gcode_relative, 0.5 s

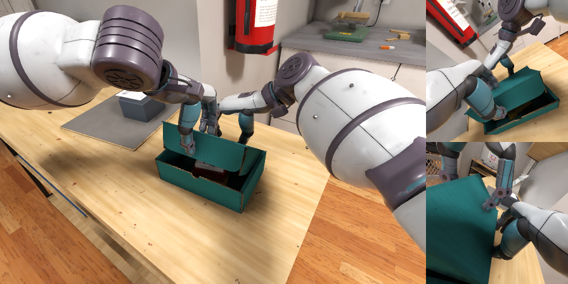R 745 -2 61, -8 21 -98, 11 97 20, 50, tips 20 23 154, 29 93 155, 6 93 154. L 641 17 137, 3 1 -100, -100 0 -3, 60, tips 22 -16 153, 29 -95 155, 6 -97 154. Base. Camera 298 -212 441, 68 39 -62, 47 -88 -3

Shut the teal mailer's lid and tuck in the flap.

T1 G91 G1 X0.0 Y0.0 Z0.0 A0.0 B0.0 C0.0 S49.8
T1 M100 (thumb) 1.2 -0.8 -1.2
T1 M100 (index) 0.9 -0.1 -0.9
T2 G91 G1 X-1.1 Y-0.4 Z-7.1 A0.0 B-2.0 C-0.1 S45.4
T2 M100 (thumb) -0.2 -1.6 -0.9
T2 M100 (index) 0.0 0.8 -0.9
T2 M100 (middle) 0.4 1.2 0.3
